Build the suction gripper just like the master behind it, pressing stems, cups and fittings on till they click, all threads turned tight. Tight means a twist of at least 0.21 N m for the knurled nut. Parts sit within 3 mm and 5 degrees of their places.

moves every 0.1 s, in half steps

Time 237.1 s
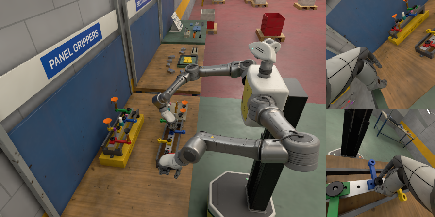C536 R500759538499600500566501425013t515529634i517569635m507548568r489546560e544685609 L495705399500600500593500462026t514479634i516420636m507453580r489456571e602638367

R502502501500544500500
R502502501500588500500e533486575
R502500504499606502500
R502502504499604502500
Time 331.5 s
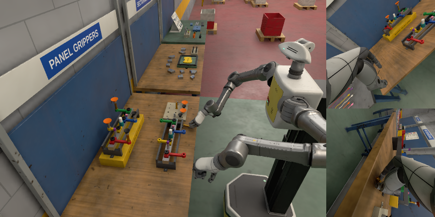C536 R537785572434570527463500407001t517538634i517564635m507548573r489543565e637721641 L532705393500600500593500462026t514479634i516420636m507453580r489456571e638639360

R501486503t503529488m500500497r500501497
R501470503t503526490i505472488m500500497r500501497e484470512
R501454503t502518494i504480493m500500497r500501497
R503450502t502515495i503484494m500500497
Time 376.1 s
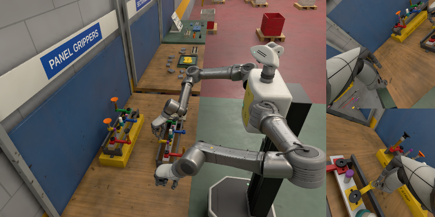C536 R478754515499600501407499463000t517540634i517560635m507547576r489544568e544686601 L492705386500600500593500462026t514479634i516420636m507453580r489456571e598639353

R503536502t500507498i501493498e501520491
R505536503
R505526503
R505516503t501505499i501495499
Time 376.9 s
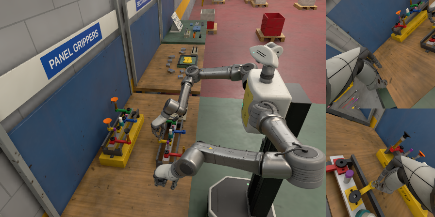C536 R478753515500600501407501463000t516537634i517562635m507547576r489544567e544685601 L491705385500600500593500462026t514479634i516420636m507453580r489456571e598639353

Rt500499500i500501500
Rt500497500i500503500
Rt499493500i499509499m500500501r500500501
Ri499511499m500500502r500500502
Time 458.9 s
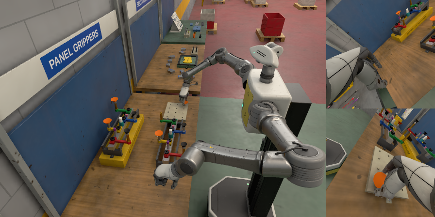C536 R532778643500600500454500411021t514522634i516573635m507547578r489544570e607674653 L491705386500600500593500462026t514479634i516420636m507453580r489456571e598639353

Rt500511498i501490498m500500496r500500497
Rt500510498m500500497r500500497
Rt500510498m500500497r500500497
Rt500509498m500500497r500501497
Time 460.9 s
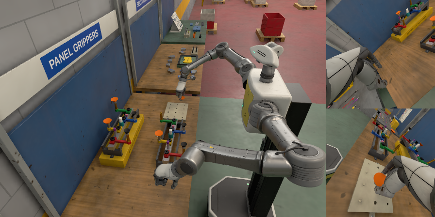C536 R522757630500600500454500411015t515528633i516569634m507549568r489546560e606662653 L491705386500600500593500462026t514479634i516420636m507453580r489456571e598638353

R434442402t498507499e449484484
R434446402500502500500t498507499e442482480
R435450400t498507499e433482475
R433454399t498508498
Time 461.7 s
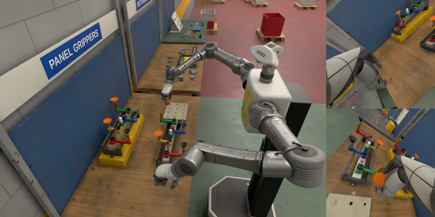C536 R493737588500600500452500412015t515527633i516569634m507549568r489546560e579657641 L491705386500600500593500462026t514479634i516420636m507453580r489456571e598638353

R441480410t497508498e423500449
R452492426t497508498e435508453
R465506449t497508498e454512464
R480520470t497508498e468518475
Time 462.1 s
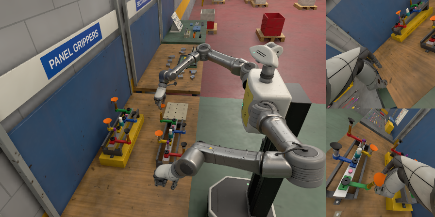C536 R482736571500600500452500412015t515528633i516569634m507549568r489546560e566657632 L491705385500600500593500462026t514479634i516420636m507453580r489456571e598638353

R494516487t497508498e486512488
Rt497508498
Rt497509498
Rt497509498
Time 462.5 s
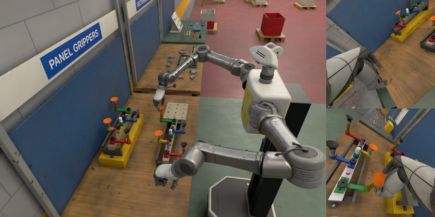C536 R481738570500600500452500412017t515526633i516569634m507549568r489546560e565658631 L491705386500600500593500462026t514479634i516420636m507453580r489456571e599639353

Rt497510498
Rt497510498
Rt497510498i502491498
R502500504t496510498
Rt497511498
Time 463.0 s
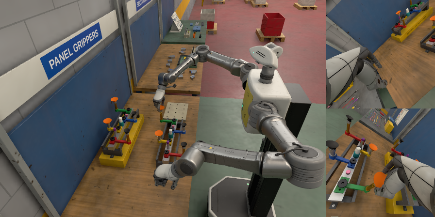C536 R481738570500600500452500412019t514524633i517570635m507549568r489546560e565658631 L491705386500600500593500462026t514479634i516420636m507453580r489456571e598639353

Rt496511498
Rt497512498
Rt497512498i501490498
R503500502t497512498
R502504501t497512498
R503506499503500499500t497512498
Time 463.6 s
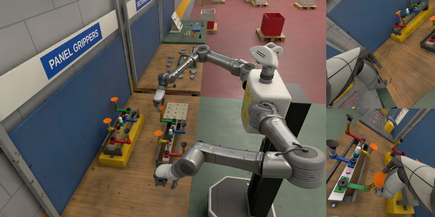C536 R481739570500600500452500412020t514523633i517571635m507549568r489546560e564659631 L491705386500600500593500462026t514479634i516420636m507453580r489456571e598639353

R503508499t497512498
R503510502t497512498
R503510502t497512498
R503510502t497512498
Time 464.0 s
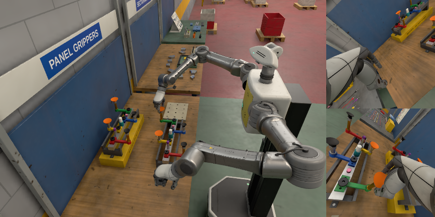C536 R481741570500600501452501412020t514523633i517571635m507549568r489546560e564660630 L491705386500600500593500462026t514479634i516420636m507453580r489456571e598639353

R502510501t497512498
R502510501t497512498
R503510502t497512498
Rt497512498
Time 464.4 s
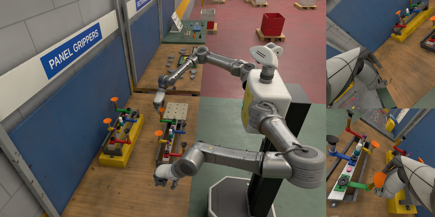C536 R481744570500600501452501412020t514523633i517571635m507549568r489546560e563661630 L491705386500600500593500462026t514479634i516420636m507453580r489456571e598639353

Rt497512498
Rt497512498
Rt497512498
Rt498509499i501493499
Rt499502500i500498500
Rt500499500i500500499
Ri500500499
Rt500499500
Ri500501501
Rt499497500i500503501
Rt499493500i500511501m500499504r500499504
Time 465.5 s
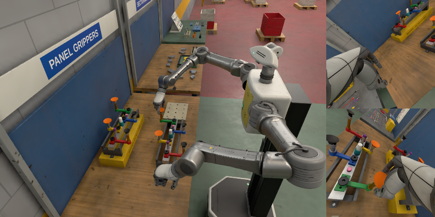C536 R481744570500600501452501412026t514520634i517575635m507549568r489546560e563661630 L491705386500600500593500462026t514479634i516420636m507453580r489456571e598639353

Rt499490500i500517500m500499506r500497507
Rt498491500i499513500m500500506r500497507
Rt499495500m499500507r500499506
Rt500499500m499500506r500500504
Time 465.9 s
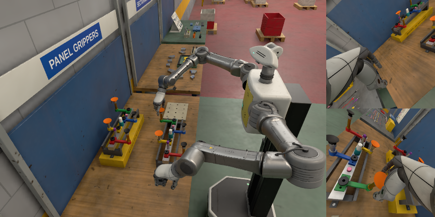C536 R481744570500600501452501412042t512510634i516590636m507548576r489544569e563661630 L491705386500600500593500462026t514479634i516420636m507453580r489456571e598639353

R502494501t500501500m500499505r500500503
R502478501
R503462502r500500501
R506458506m500500501
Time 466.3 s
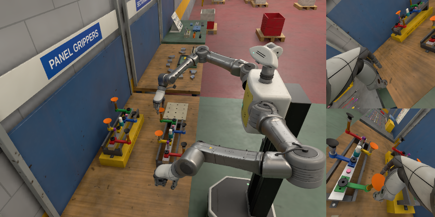C536 R481739570500600501452501412041t512511634i516590636m507547580r489543571e564659630 L491705386500600500593500462026t514479634i516420636m507453580r489456571e598639353

R510464515e510478506
R518478529
R525490540498500499500
R524502539
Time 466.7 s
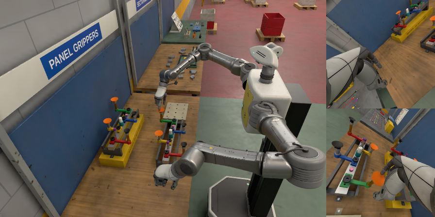C536 R484735576500600501452501412041t512511634i516590636m507547580r489544571e568656634 L491705385500600500593500462026t514479634i516420636m507453580r489456571e598639353

R518510529
R510516515
R506520506
R502526504
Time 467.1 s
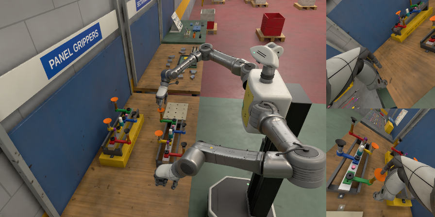C536 R486736578499600499452499412042t512511634i515591635m507547580r489544571e571658636 L492705385500600500593500462026t514479634i516420636m507453580r489456571e598639353

R502532504i501498500
R503534506
Ri501495501
R503522506i501494501
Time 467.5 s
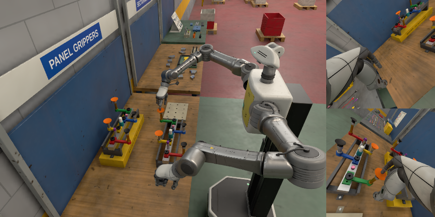C536 R485737578498600497452497412043t512511634i516594635m507547580r489544571e571660636 L492705385500600500593500462026t514479634i516420636m507453580r489456571e598639353

R503512506
R504500505i501492501
R504494505i500492501e491484492
R505496503i500494501e491486492
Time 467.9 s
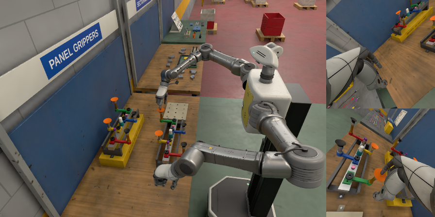C536 R485736578500600499452499412040t512511634i516589636m507547580r489544571e571658636 L491705386500600500593500462026t514479634i516420636m507453580r489456571e598639353

hold
hold
hold
Ri500499500
R502500501
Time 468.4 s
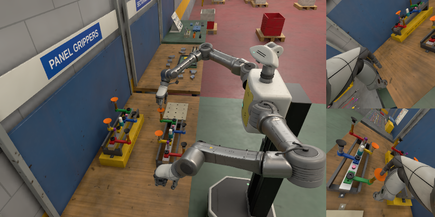C536 R486736578500600500452500412039t512511634i516587636m507547580r489544571e571657636 L491705386500600500593500462026t514479634i516420636m507453580r489456571e598639353

R502502501i500501499
R501512503500502500500
R501524503i500502499
R502532504i500503500
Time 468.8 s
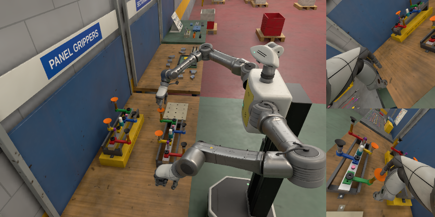C536 R485737578499600499451499413039t512511634i516586634m507547580r489544571e571658636 L492705385500600500593500462026t514479634i516420636m507453580r489456571e598638353

R502538504i500504501
R501540505i500505502
R501538505i500506502
R501528505
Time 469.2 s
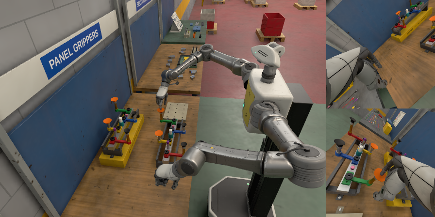C536 R485737578497600497451496413039t512511634i517585634m507547580r489544571e571659636 L492705385500600500592500462026t514479634i516420636m507453580r489456571e597638353

R503518506i499508502
R502504504i499509501
R503494502i499509501
R502494501
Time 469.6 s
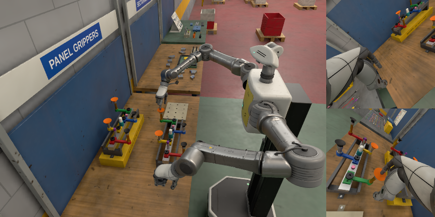C536 R485736579500600499451499413043t512511634i516594636m507547580r489544571e571659636 L491705386500600500593500462026t514479634i516420636m507453580r489456571e598639353

hold
Ri500500499
Ri500498499
Ri500496499
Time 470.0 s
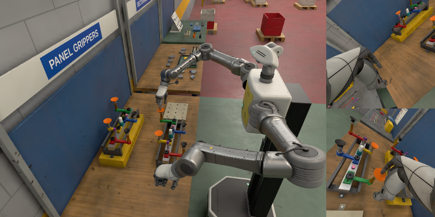C536 R485736578500600500451500413042t512511634i516593635m507547580r489544571e571657636 L491705385500600500593500462026t514479634i516420636m507453580r489456571e598639353

Ri500496500
R505486499e501488498
R515466495e506474501
R531444486
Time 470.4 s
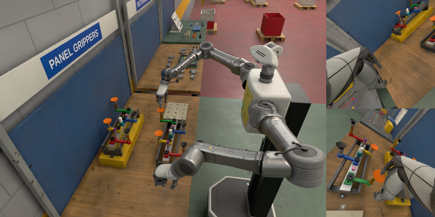C536 R487732578500600500451501413041t512511634i516590635m507547580r489544571e572655636 L491705386500600500593500462026t514479634i516420636m507453580r489456571e598639353

R551428476
R563428472
R564434470
R554448474e528462507
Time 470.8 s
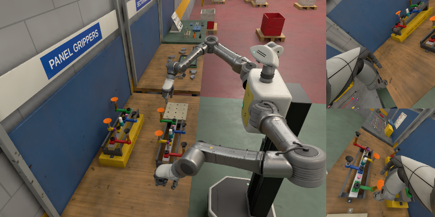C536 R499717571500600501451500413041t512511634i516590635m507547580r489544571e580645640 L491705386500600500593500462026t514479634i516420636m507453580r489456571e598638353

R542462480
R526478487
R512490495
hold
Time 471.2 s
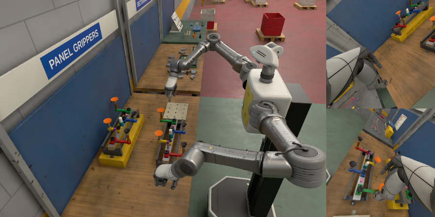C536 R503713569500600501451501413041t512511634i516590635m507547580r489544571e583641640 L491705386500600500593500462026t514479634i516420636m507453580r489456571e598639353

hold
hold
hold
hold
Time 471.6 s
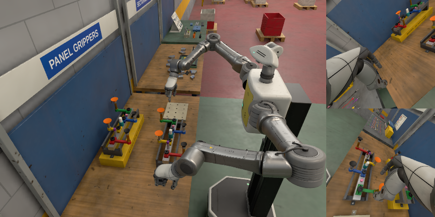C536 R503714569500600500451501413041t512511634i516590635m507547580r489544571e583641640 L491705386500600500593500462026t514479634i516420636m507453580r489456571e598639353

hold
hold
hold
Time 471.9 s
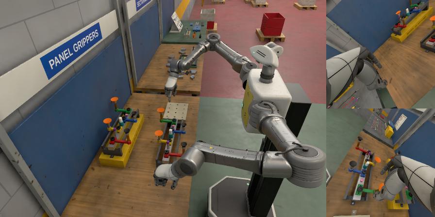C536 R503714569500600500451501413041t512511634i516590635m507547580r489544571e583641640 L491705386500600500593500462026t514479634i516420636m507453580r489456571e598639353

hold
hold
R503498502
done
